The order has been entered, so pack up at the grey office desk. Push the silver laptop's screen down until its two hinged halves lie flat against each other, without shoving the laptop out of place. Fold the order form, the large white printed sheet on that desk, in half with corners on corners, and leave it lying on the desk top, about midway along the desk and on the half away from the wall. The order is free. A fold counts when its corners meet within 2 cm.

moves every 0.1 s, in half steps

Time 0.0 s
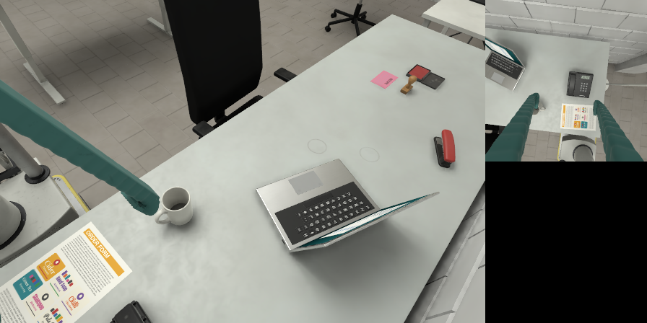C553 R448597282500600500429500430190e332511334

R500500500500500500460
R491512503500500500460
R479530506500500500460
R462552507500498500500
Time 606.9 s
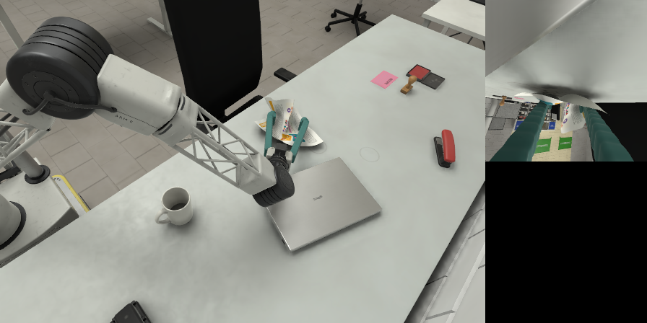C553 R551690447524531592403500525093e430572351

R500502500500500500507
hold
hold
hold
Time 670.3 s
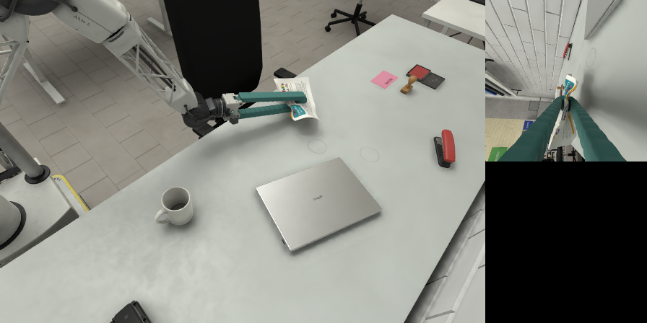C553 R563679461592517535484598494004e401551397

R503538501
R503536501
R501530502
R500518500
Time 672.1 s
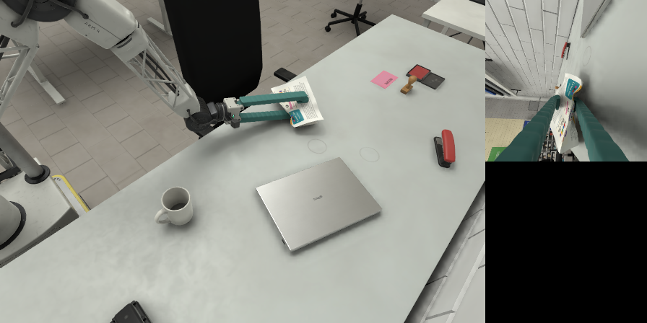C553 R564683461592517535484599494043e405555399

R502492499
R500492500500500500513
R500492500
R500494500
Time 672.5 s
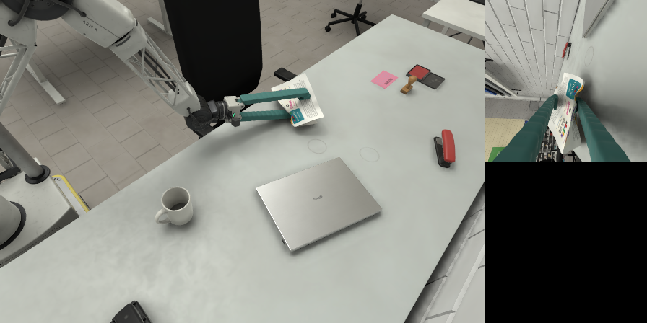C553 R565681462592517535484599494060e404554399

R500496500
hold
hold
R500498500
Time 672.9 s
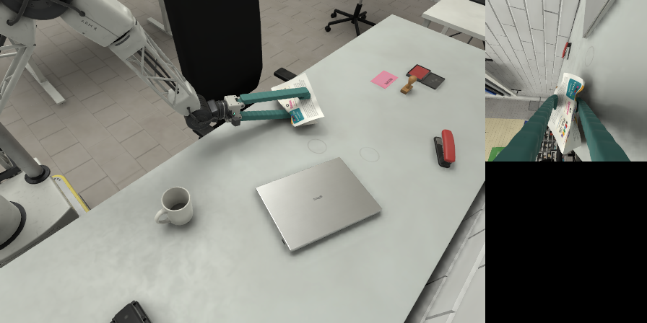C553 R565681462592517535484599494060e404554399

R500498500497500499497
R498498501490498495500
R498500501482496492495
R496500501477494489500
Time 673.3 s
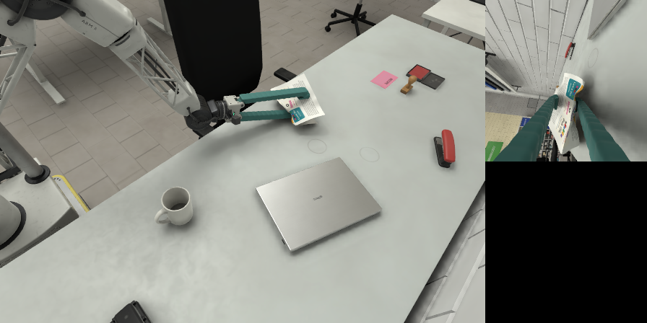C553 R565681462592517535488598485055e404554399

R496500501475494490500
R496498501473494491500
R496498501472494489500
R496498501474494488500
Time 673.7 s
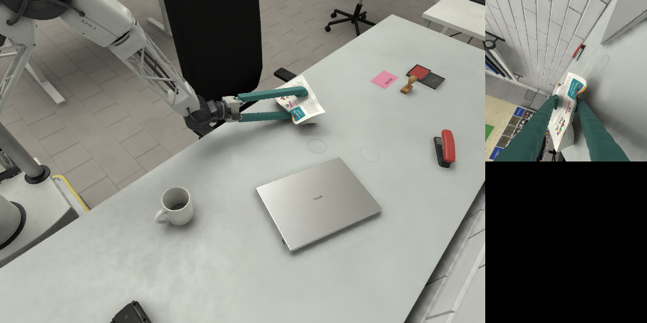C553 R564681462592517536496594466055e404554398

R496500501474494488500
R496500501475494490500
R496500501473494491503
R498498501473494491500
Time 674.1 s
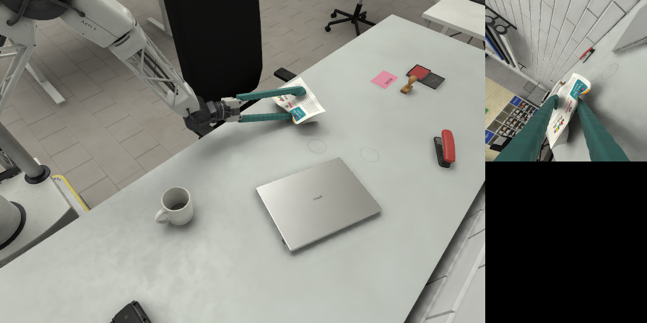C553 R563681463592517537505586449055e404554398

R498500501475494490505
R497500499476494492500
R497502499474494493507
R497502497474494493500
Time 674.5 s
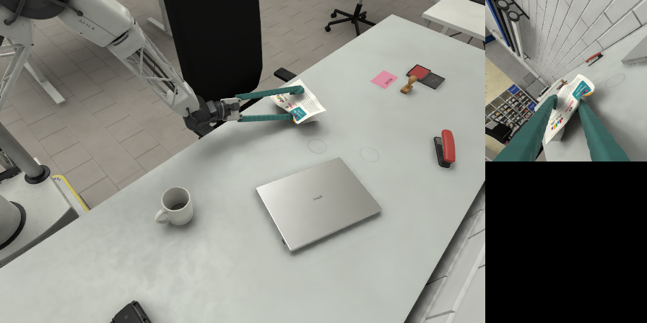C553 R563681463591518537513574434062e403553398

R497504497474494493503
R497502497476494492500
R499504496476494494504
R499506496476494494500
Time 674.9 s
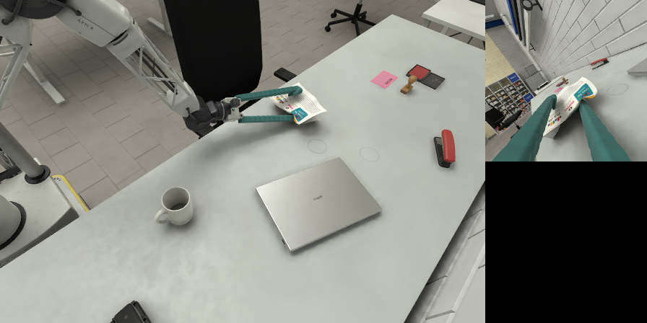C553 R562682462590520538519560423069e403552397

R497502497476494494505
R497504497479496495500
R499502496481496494500
R499502498488498496500
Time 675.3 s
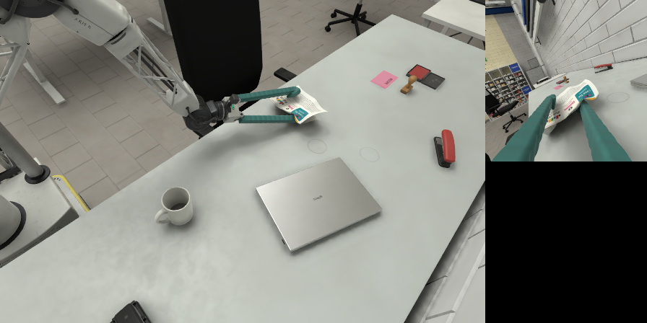C553 R562683461590522538524547415074e402552396

hold
R498500501
hold
hold
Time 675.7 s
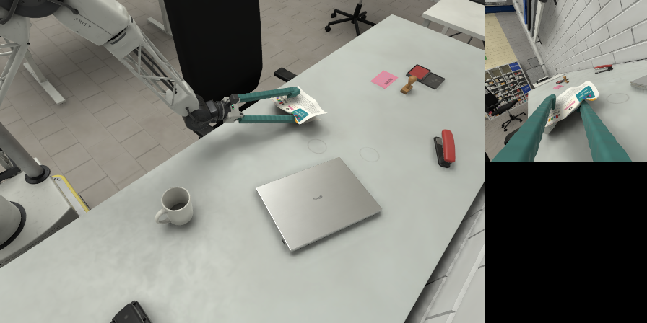C553 R562683461590522538524547415074e402552396

hold
hold
R501502496491498499504
R501504491482496498509
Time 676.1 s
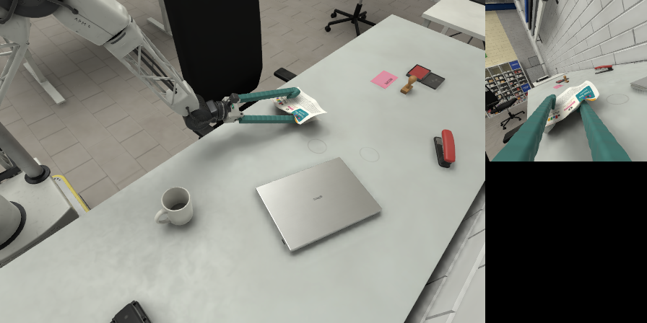C553 R562683461590522538525545414074e402552396

R500504489480494499500
R500504489480494499513
R500504489480496499500
R499504492483496500506
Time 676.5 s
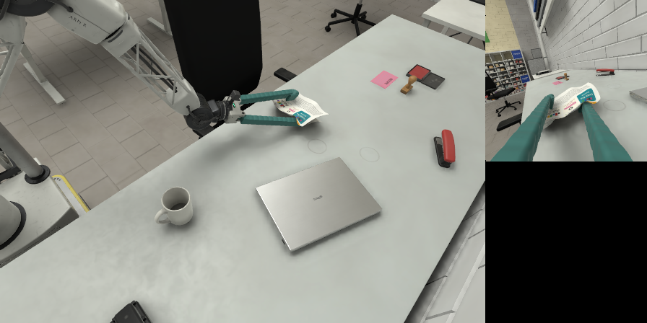C553 R562684459589526537529532410087e401550394

R501504491483496500500
R500504489483496500506
R500502489487498498500
R502502489489498500506
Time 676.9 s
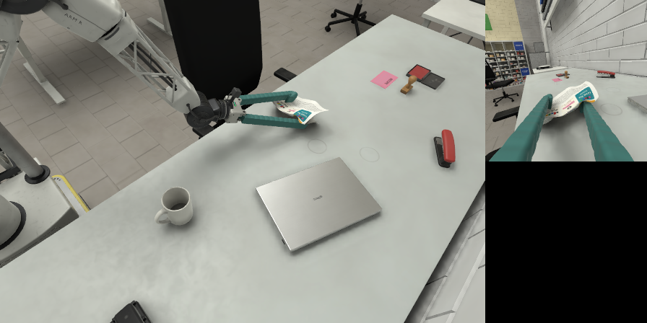C553 R562685457588530537531521407100e400549393

R502504489492498501500
R502502489494498500507
R500502489494498500500
R500504489492498501507
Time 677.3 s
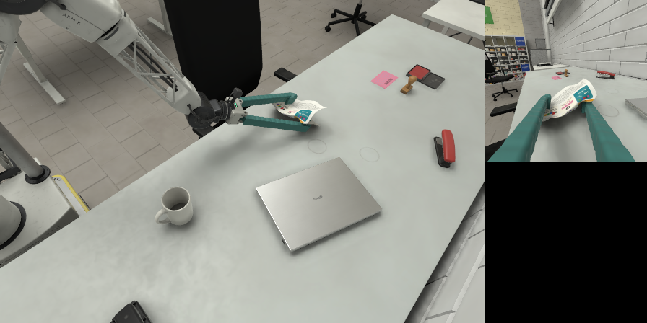C553 R563686454587532536533516407111e400548391

R501502491492498501500
R503502490494498502506
R500502489494498502500
R500502489494500500500
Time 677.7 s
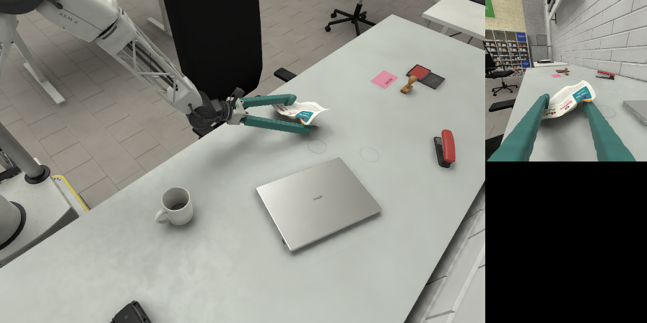C553 R563687452587535536534512407120e399547389

R501502496496500499500
R501500497498500501500
hold
hold
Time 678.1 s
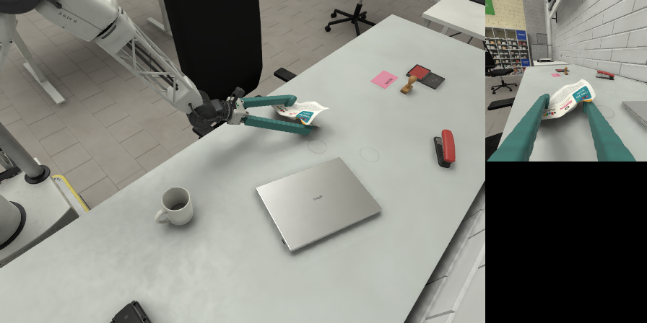C553 R563687452587535536534511407120e399547389

R498500501
hold
hold
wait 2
R499502496498500501507
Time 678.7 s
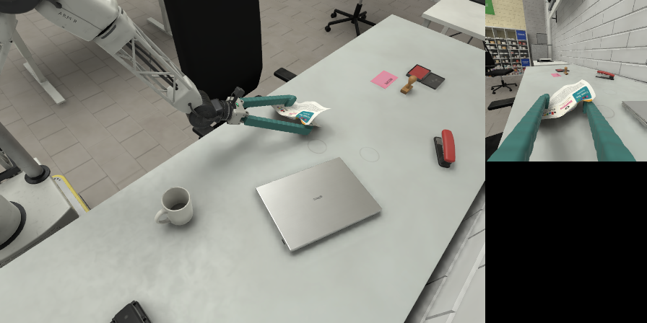C553 R563687452586535536534510407120e399547389

R501502491496500499514
R502502489
R502502489496500499521
R500502489496500499500
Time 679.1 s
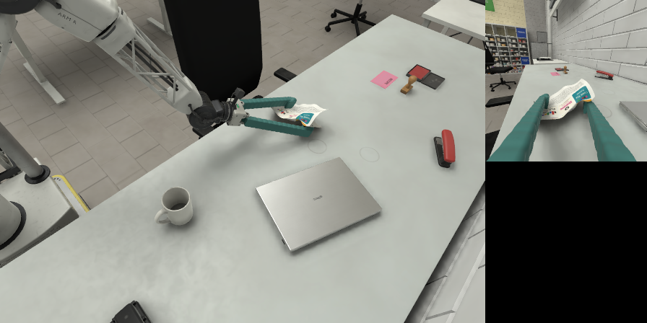C553 R563688450587536535534508406126e399547389

R500502489496500499525
R502502489496500499500
R502502489496500499515
R500502487496500501500
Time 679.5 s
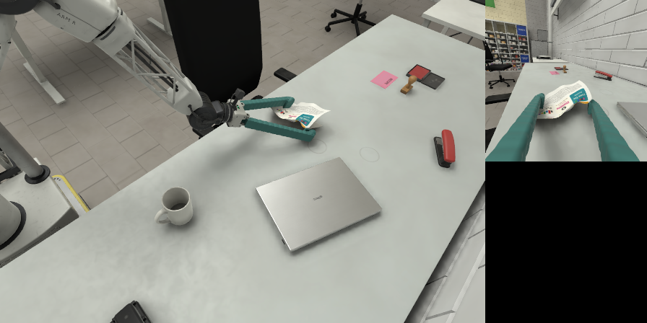C553 R564689448587537534534505406154e399547388

R500502487496500501506
R500502489496500501500
R501502491496500501507
R500500489496500501500
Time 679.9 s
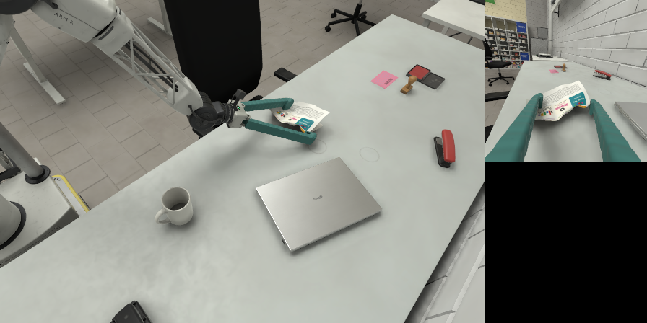C553 R564689445586539533535503406166e399546387

R500502489496500501507
R500502489496500501500
R499502492496500501500
R500500494
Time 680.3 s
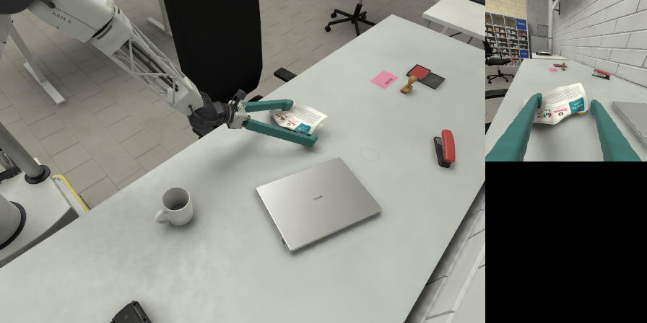C553 R564689444586540532535501406172e398545386

hold
hold
hold
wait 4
R499494498493500498500
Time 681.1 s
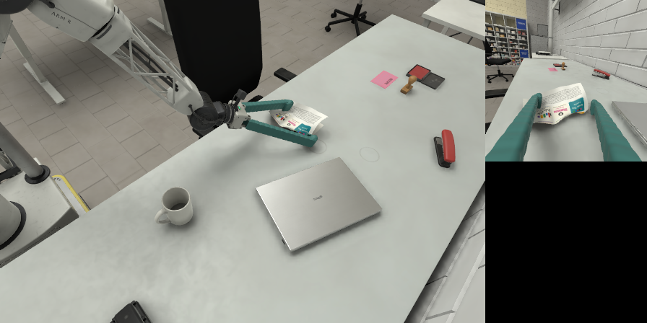C553 R564689443586541532535501406172e398545386

R499488498486500497500
R500484500483502495500
R500486500483502495500
R500484500483502494500
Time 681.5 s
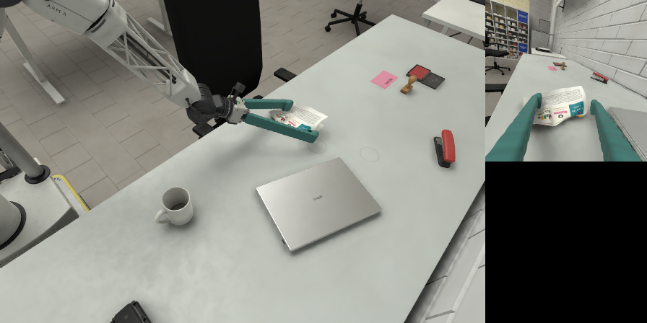C553 R564686443587541527534489407172e395544388

R499482498483502494503
R498484501483502494500
R498482501483500494497
R499484504483500495500
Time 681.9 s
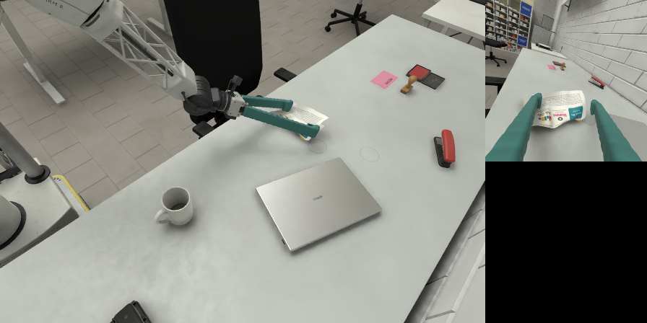C553 R564684443589541522533478408172e393542390

R498484507485498495491
R498488511485496493500
R497488510485496493491
R498488511485496493500
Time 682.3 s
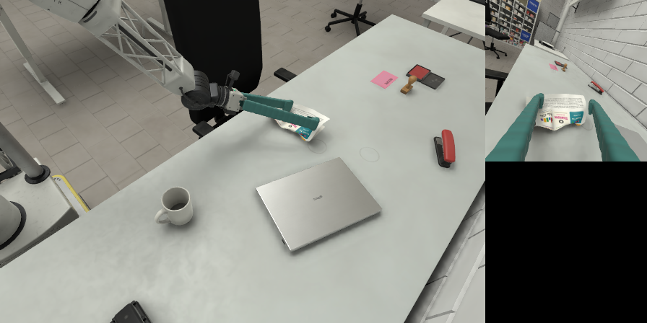C553 R563681446590539520534465413159e391542393

R499486509485496493496
R500488511484494491500
R498488511486494490490
R498492511488492491500
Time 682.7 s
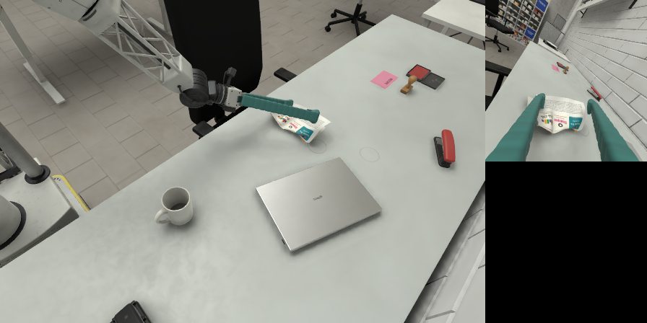C553 R563679447591536519535455418150e391542394

R497496514492490495486
R498496513493488494500
R498498513493486494487
R498500513493486494500
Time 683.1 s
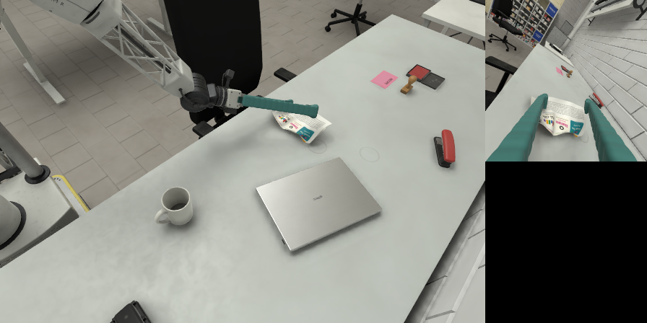C553 R563678451591534525540448425128e392543394

R497498514493486494488
R498498513492484495500
R498498513492484496487
R500504513498486501500
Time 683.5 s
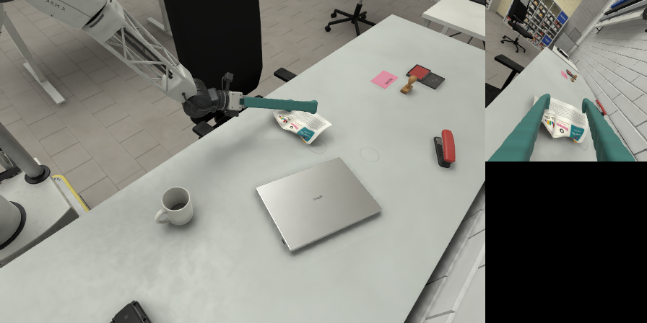C553 R563678454589533533546443432111e393543391

R500508511505488507485
R500512506509488512500
R498512505509488514487
R500512506510488516500
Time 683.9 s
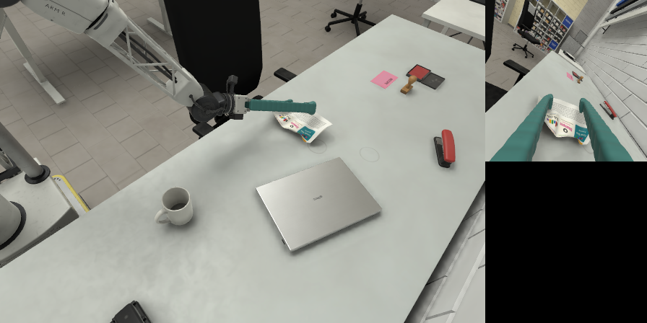C553 R563681456583537541555450433092e395543387

R500512506510488516492
R501512502513490517500
R501510502514494516497
R500510500514496516500
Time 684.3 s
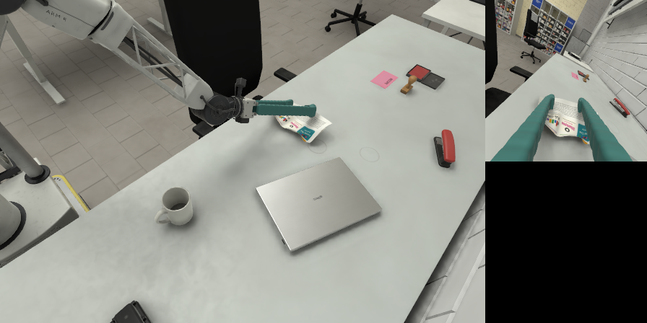C553 R563683456577542549563463432084e398544382

R499512503514496516500
R500512500515494518500
R502512499515494518496
R502514499518496519500
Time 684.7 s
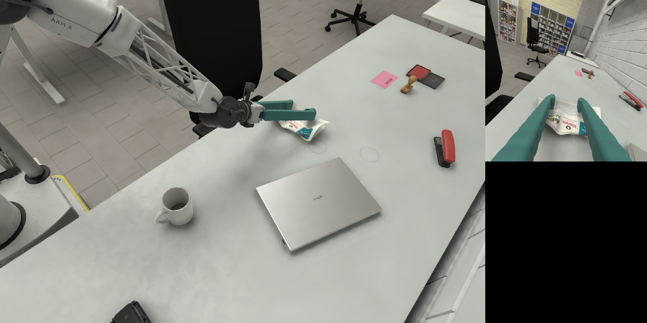C553 R563685456570545556569479431080e401546378

R501514502518498519500
R500514500518496521500
R500514500518496519500
R499512498513498512500
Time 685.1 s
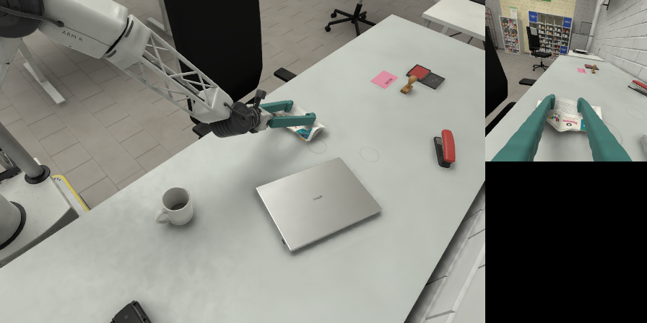C553 R563688456563547562572496430080e406549374

hold
hold
hold
R500500500500498500500
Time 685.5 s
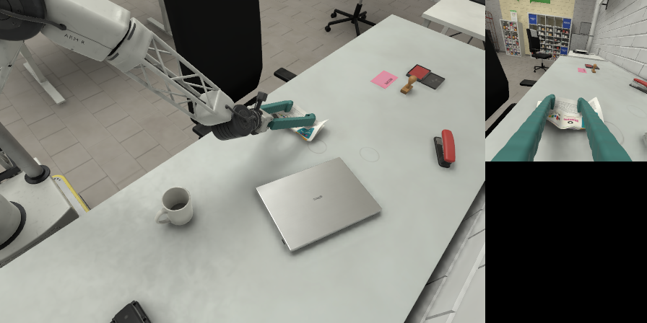C553 R563689456562547563572499430080e407550373

R497500499501492502500
R496500495503486503503
R493500494503482503500
R493502494504480505505
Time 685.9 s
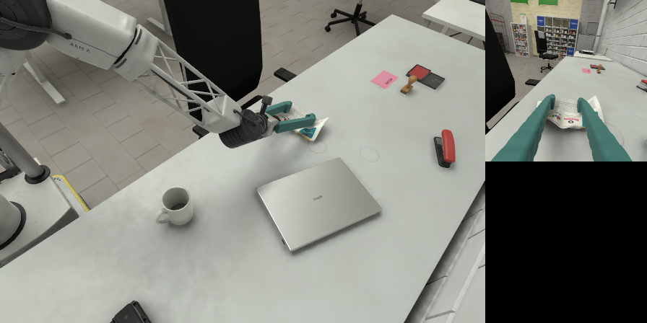C553 R562689455555547569578501438080e410552370

R492502496504480505500
R493502494503480503508
R493502492503480501500
R493504492503478501503
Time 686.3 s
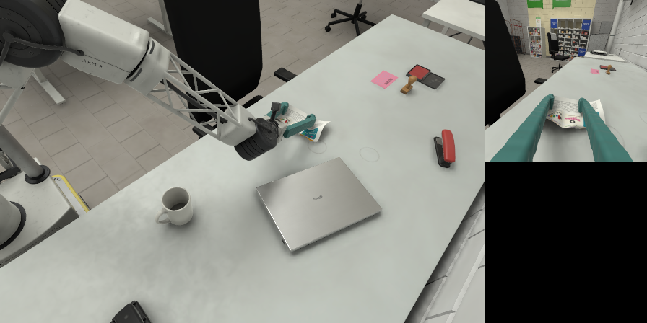C553 R561689455545547576585503447088e415557365

R493502492503478501500
R493502492500480500504
R493502494500480500500
R493502492502480499504
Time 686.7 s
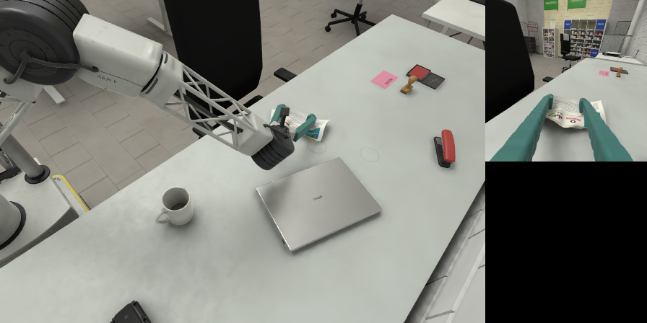C553 R559689453532548582592503462095e421562361

R495504491503482501500
R493504492502484499500
R494504496500488500500
R497502499
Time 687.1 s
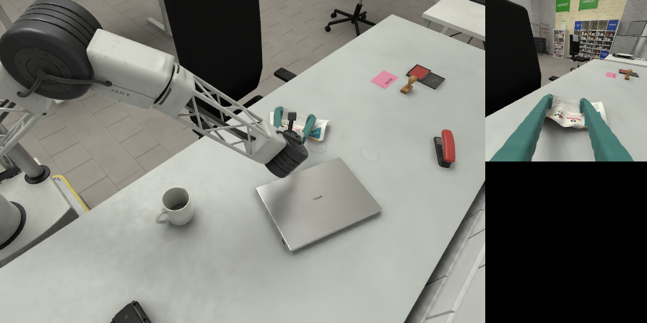C553 R558689451524547585596503471097e426567358

hold
hold
hold
hold
R499502496503510501500
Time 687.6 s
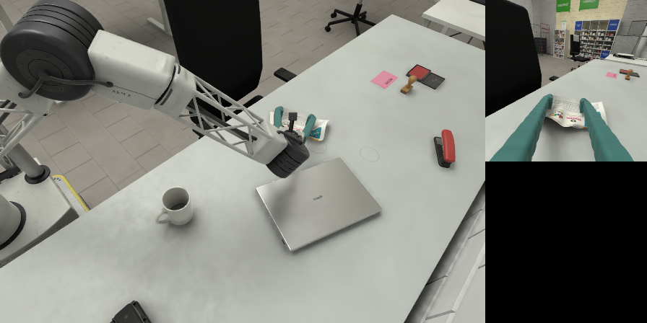C553 R558689451524547585596503471097e426568358

R497502492503518501500
R494502489500524500500
R494502489498524501500
R493502488498524501500
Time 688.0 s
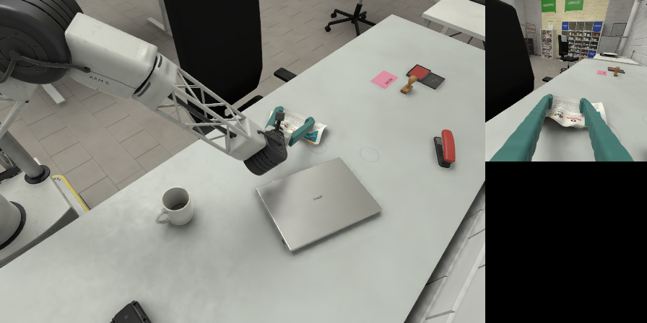C553 R557689449537546580590503456097e419560359

R496502489498524501500
R494502489499524503500
R492502490499524503500
R491502488498524501500
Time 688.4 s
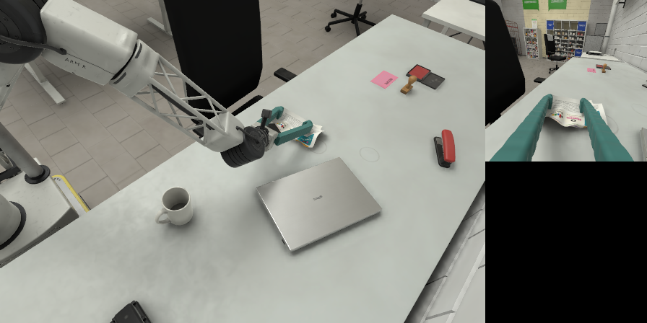C553 R556689448548546575583504444097e412553362

R492502490498524501500
R492502490499524503500
R490502491499524503500
R490502489498524501500
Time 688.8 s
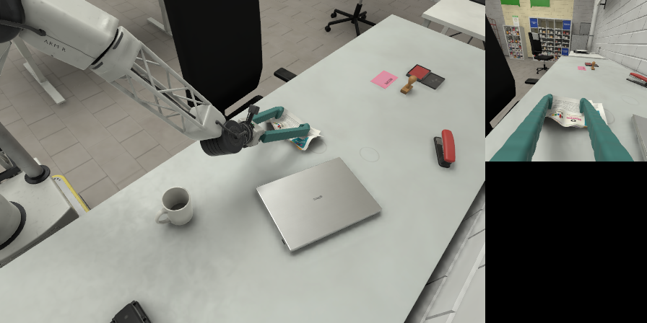C553 R555689445561546564571504430097e404547366

R488502491498524501500
R490502491499524503500
R489502493499524503500
R488502491498524501500
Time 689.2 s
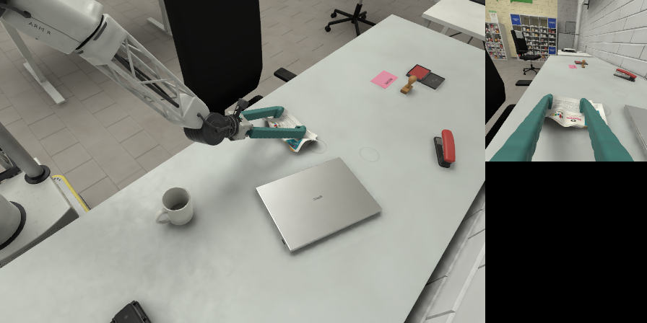C553 R552689444570546554559504419098e398542371

R488500491501522502500
R493496492508510505500
R495492491516496509500
R495488491522488513500
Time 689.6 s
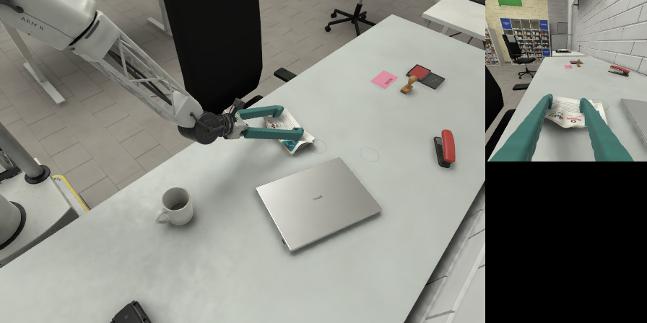C553 R551688442571545554555512417098e395541372

R493488492522484513500
R493488494519482512500
R493490494519482510503
R493488494519482510500
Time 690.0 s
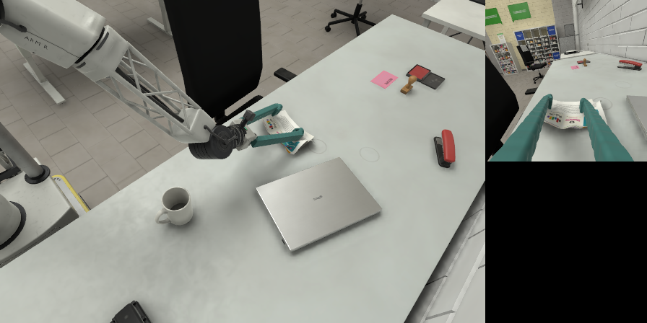C553 R550686441562543566561525425098e400543363

R493490492519480510506
R493490492517480511500
R495490491514482510500
R496492495511488507500
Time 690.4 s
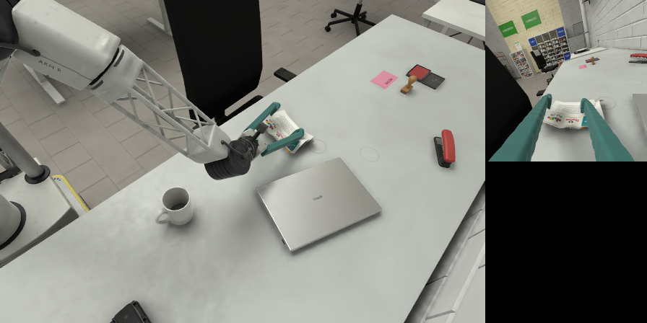C553 R548684439549540578568539438104e407549356

R499498498
hold
hold
hold
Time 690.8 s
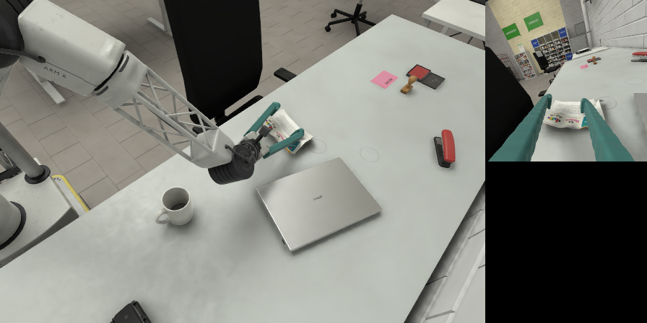C553 R548684439547539579569540439104e409550354

hold
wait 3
R499498496502494499500
R496496495503488501500
R495496491503484503500
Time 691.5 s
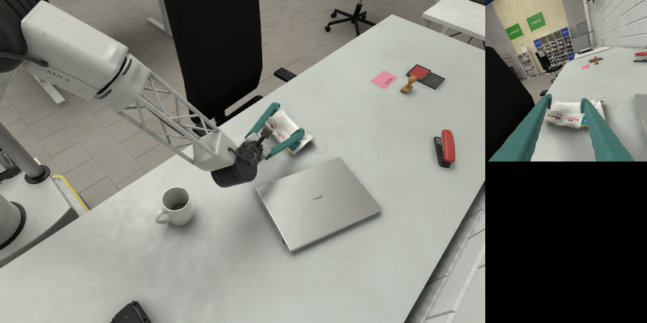C553 R548683439546538581570540441104e411552353

R495496491503482503500
R495498491503482503500
R493496494505482502503
R495494493505484502500
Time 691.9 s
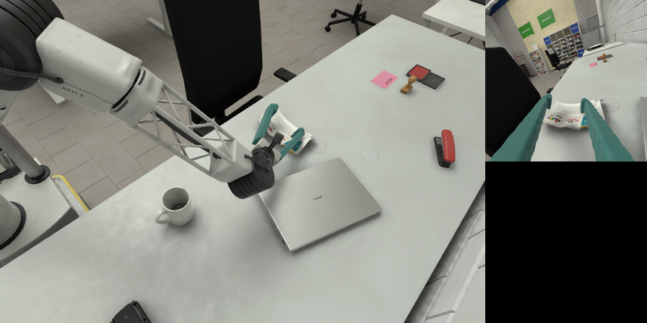C553 R547683438535538586576543451104e416557349

R497496491503484503500
R495498493500482500500
R495504493499484496500
R495504493497484492497
